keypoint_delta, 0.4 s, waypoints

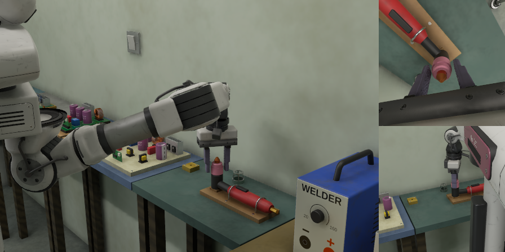R 73 560 1337, 0 100 0, -98 0 -17, 45. Camera 1467, 0 31 95, 100 2 0

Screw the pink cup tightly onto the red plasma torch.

R501500500468500544531500454
